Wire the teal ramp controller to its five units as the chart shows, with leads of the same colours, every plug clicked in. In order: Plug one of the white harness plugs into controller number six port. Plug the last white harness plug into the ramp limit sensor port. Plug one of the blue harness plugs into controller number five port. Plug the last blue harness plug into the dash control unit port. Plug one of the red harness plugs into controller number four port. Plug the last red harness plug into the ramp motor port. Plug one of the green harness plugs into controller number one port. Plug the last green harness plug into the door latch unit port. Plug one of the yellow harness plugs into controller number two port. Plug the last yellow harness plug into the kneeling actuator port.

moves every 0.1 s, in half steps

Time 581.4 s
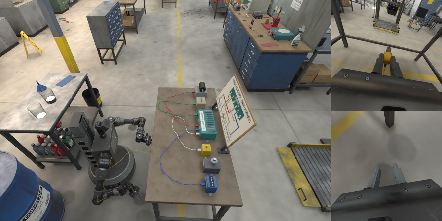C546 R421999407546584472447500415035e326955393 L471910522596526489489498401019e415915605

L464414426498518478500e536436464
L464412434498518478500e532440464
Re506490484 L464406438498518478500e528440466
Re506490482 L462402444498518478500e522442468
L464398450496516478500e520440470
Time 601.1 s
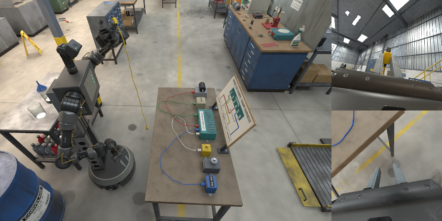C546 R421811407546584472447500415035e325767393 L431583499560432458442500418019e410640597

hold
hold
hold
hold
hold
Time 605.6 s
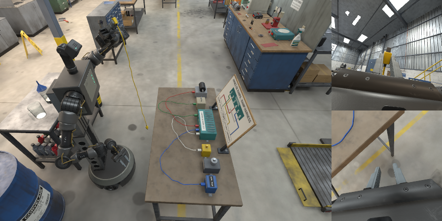C546 R421811407546584472447500415035e325767393 L431583499560432458442500418019e410640597

hold
hold
hold
hold
hold
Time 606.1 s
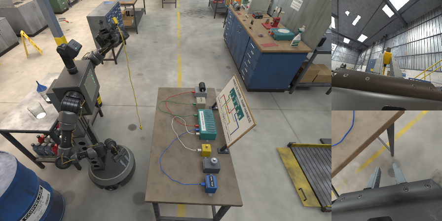C546 R421811407546584472447500415035e325767393 L431583499560432458442500418019e410640597

hold
hold
hold
hold
hold
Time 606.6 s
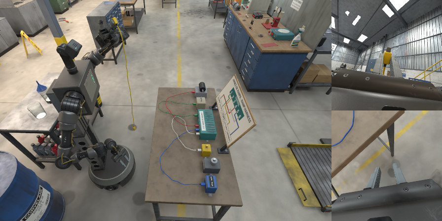C546 R421811407546584472447500415035e325767393 L431583499560432458442500418019e410640597

hold
hold
hold
hold
hold
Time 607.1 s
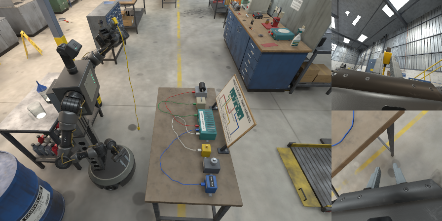C546 R421811407546584472447500415035e325767393 L431583499560432458442500418019e410640597

hold
hold
hold
hold
hold
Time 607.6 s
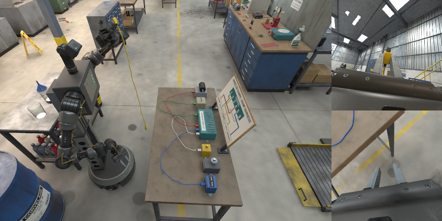C546 R421811407546584472447500415035e325767393 L431583499560432458442500418019e410640597

hold
hold
hold
B501500500
B508500498
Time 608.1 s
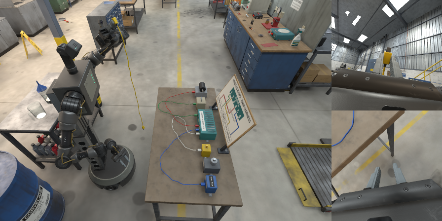C546 R421811407546584472447500415035e326767393 L431583499560432458442500418019e410640597

L500500500 B519500494
B531500490
B542499486
B551499483
B557499482
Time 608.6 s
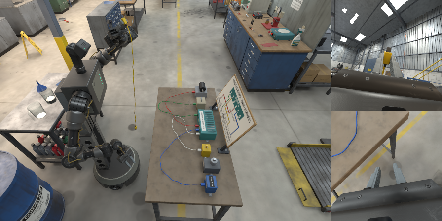C546 R435811405545584470443500418035e339767395 L448583497558432455439500421019e432640594

B562499481
B566499479
B565499479
B564499479
B560499480
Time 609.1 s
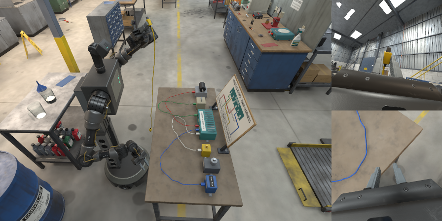C546 R461811399542584467437500422035e364767396 L482583490555432451433499426019e473640588

B554499483
B546499485
B536499489
B524500493
B512500498
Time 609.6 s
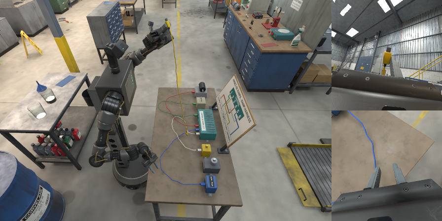C546 R479812394540585465433500425035e381767396 L505583483552432448429499429019e499640583

hold
hold
hold
hold
hold
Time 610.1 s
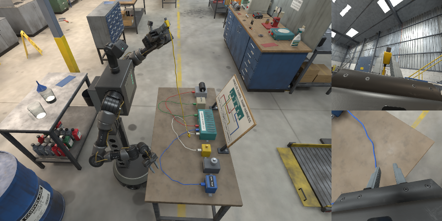C546 R478811394540584464433500425035e382767396 L503582483552432448429500429019e500640582

hold
hold
hold
hold
hold
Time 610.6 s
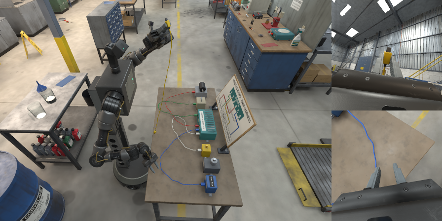C546 R478811394540584464433500425035e382767396 L503583483552432448429500429019e500640582

hold
hold
hold
hold
hold
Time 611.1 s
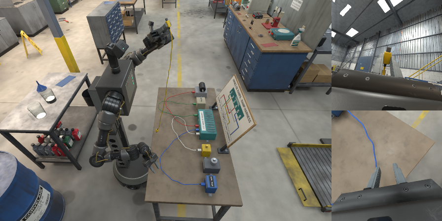C546 R479811394540584464433500425035e382767396 L504583483552432448429500429019e500640582

hold
hold
hold
hold
hold
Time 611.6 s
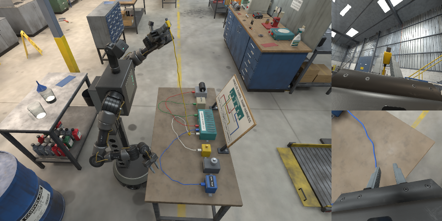C546 R479811394540584464433500425035e382767396 L504583483552432448429500429019e500640582

hold
hold
hold
hold
hold
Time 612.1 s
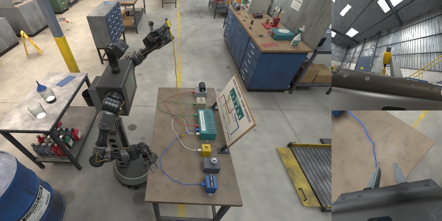C546 R479811394540584464433500425035e382767396 L504583483552432448429500429019e500640582

hold
hold
hold
hold
hold
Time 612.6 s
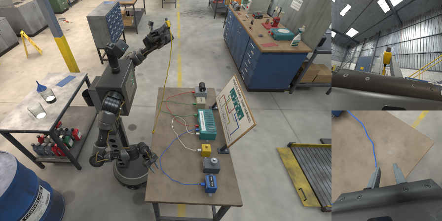C546 R479811394540584464433500425035e382767396 L504583483552432448429500429019e500640582

hold
hold
hold
hold
hold
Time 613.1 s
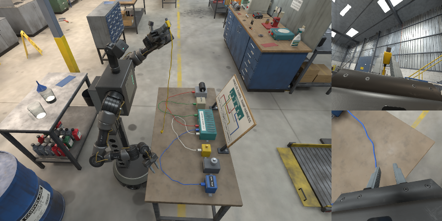C546 R479811394540584464433500425035e382767396 L504583483552432448429500429019e500640582

hold
hold
hold
hold
hold
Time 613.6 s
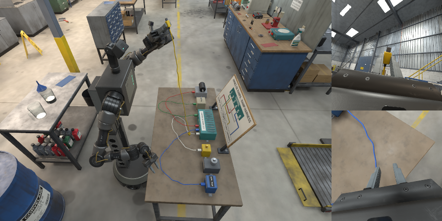C546 R479811394540584464433500425035e382767396 L504583483552432448429500429019e500640582

hold
hold
hold
hold
hold
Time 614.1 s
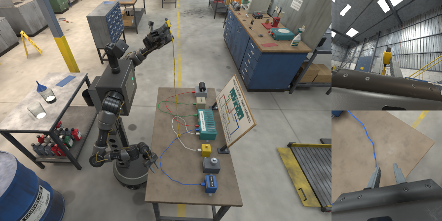C546 R479811394540584464433500425035e382767396 L504583483552432448429500429019e500640582

hold
hold
hold
hold
hold
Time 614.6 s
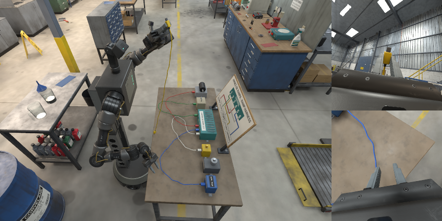C546 R479811394540584464433500425035e382767396 L504583483552432448429500429019e500640582

hold
hold
hold
hold
hold
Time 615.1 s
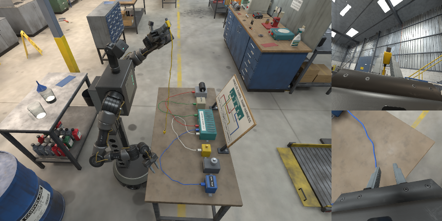C546 R479811394540584464433500425035e382767396 L504583483552432448429500429019e500640582

hold
hold
hold
hold
hold
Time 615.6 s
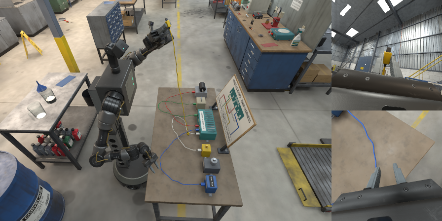C546 R479811394540584464433500425035e382767396 L504583483552432448429500429019e500640582

hold
hold
hold
hold
hold
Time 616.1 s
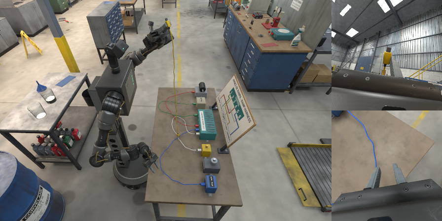C546 R479811394540584464433500425035e382767396 L504583483552432448429500429019e500640582

hold
hold
hold
hold
hold
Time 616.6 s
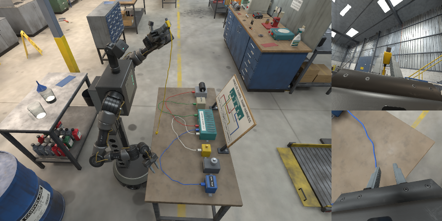C546 R479811394540584464433500425035e382767396 L504583483552432448429500429019e500640582

hold
hold
hold
hold
hold
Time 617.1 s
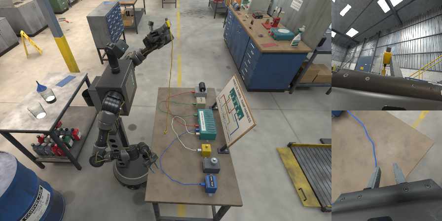C546 R479811394540584464433500425035e382767396 L504583483552432448429500429019e500640582

hold
hold
hold
hold
hold
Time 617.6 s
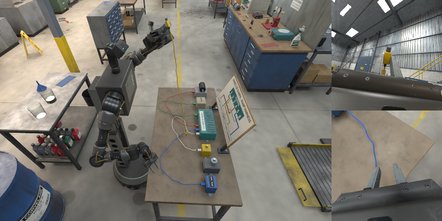C546 R479811394540584464433500425035e382767396 L504583483552432448429500429019e500640582

hold
hold
hold
hold
hold
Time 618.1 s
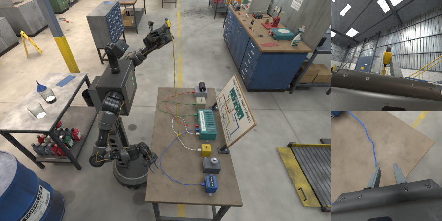C546 R479811394540584464433500425035e382767396 L504583483552432448429500429019e500640582

hold
hold
hold
hold
hold
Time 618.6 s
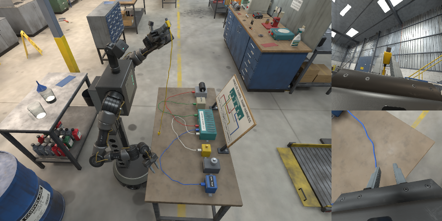C546 R479811394540584464433500425035e382767396 L504583483552432448429500429019e500640582

hold
hold
hold
hold
hold
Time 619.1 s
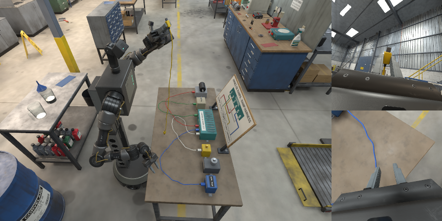C546 R479811394540584464433500425035e382767396 L504583483552432448429500429019e500640582

hold
hold
hold
hold
hold
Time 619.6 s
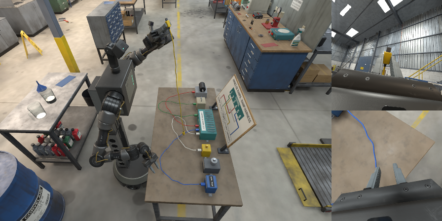C546 R479811394540584464433500425035e382767396 L504583483552432448429500429019e500640582

hold
hold
hold
hold
hold
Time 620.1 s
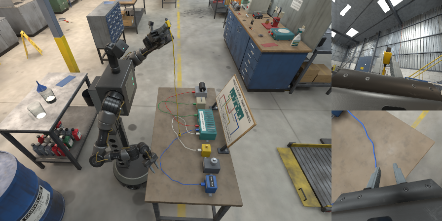C546 R479811394540584464433500425035e382767396 L504583483552432448429500429019e500640582

hold
hold
hold
hold
hold
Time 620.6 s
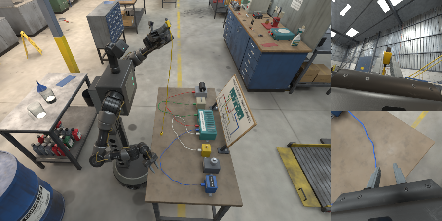C546 R479811394540584464433500425035e382767396 L504583483552432448429500429019e500640582

hold
hold
hold
hold
hold
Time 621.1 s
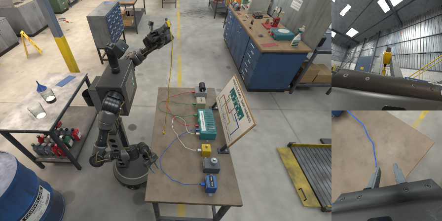C546 R479811394540584464433500425035e382767396 L504583483552432448429500429019e500640582

hold
hold
hold
hold
hold
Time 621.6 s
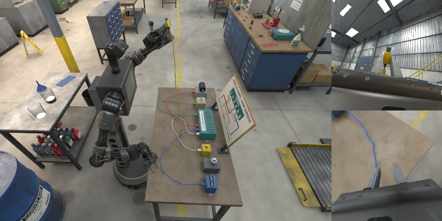C546 R479811394540584464433500425035e382767396 L504583483552432448429500429019e500640582

hold
hold
hold
hold
hold
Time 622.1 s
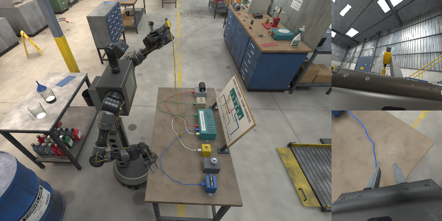C546 R479811394540584464433500425035e382767396 L504583483552432448429500429019e500640582

hold
hold
hold
hold
hold
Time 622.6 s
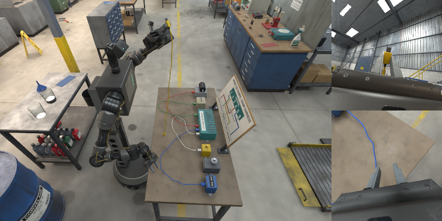C546 R479811394540584464433500425035e382767396 L504583483552432448429500429019e500640582

hold
hold
hold
hold
hold
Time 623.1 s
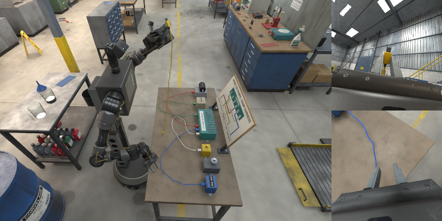C546 R479811394540584464433500425035e382767396 L504583483552432448429500429019e500640582

hold
hold
hold
hold
hold
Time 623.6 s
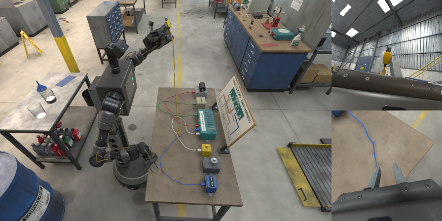C546 R479811394540584464433500425035e382767396 L504583483552432448429500429019e500640582

hold
hold
hold
hold
hold
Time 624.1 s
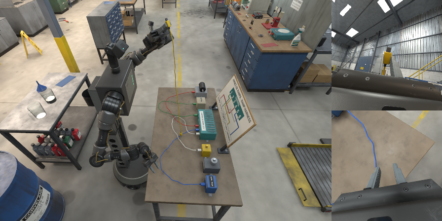C546 R479811394540584464433500425035e382767396 L504583483552432448429500429019e500640582

hold
hold
hold
hold
hold
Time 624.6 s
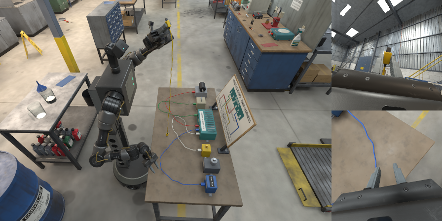C546 R479811394540584464433500425035e382767396 L504583483552432448429500429019e500640582

hold
hold
hold
hold
hold
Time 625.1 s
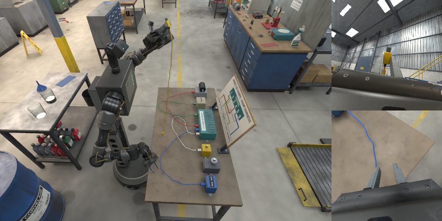C546 R479811394540584464433500425035e382767396 L504583483552432448429500429019e500640582

hold
hold
hold
hold
hold
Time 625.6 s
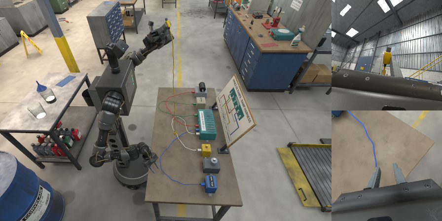C546 R479811394540584464433500425035e382767396 L504583483552432448429500429019e500640582

hold
hold
hold
hold
hold
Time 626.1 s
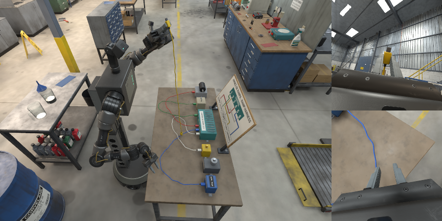C546 R479811394540584464433500425035e382767396 L504583483552432448429500429019e500640582

hold
hold
hold
hold
hold
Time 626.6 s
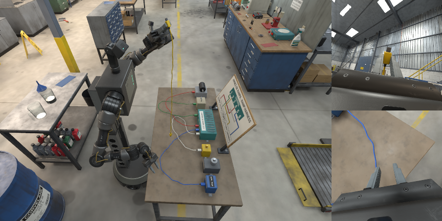C546 R479811394540584464433500425035e382767396 L504583483552432448429500429019e500640582

hold
hold
hold
hold
hold
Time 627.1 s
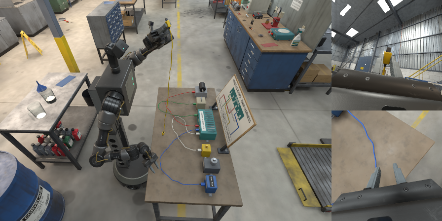C546 R479811394540584464433500425035e382767396 L504583483552432448429500429019e500640582

hold
hold
hold
hold
hold
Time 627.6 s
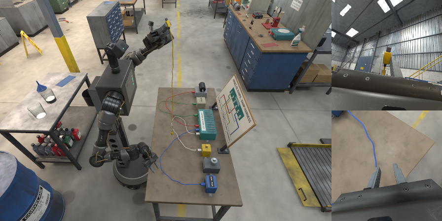C546 R479811394540584464433500425035e382767396 L504583483552432448429500429019e500640582

hold
hold
hold
hold
hold
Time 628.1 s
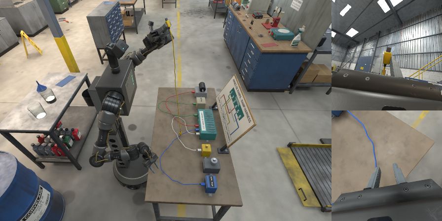C546 R479811394540584464433500425035e382767396 L504583483552432448429500429019e500640582

hold
hold
hold
hold
hold
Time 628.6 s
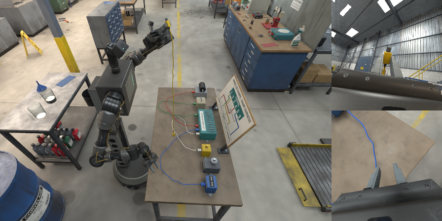C546 R479811394540584464433500425035e382767396 L504583483552432448429500429019e500640582

hold
hold
hold
hold
hold
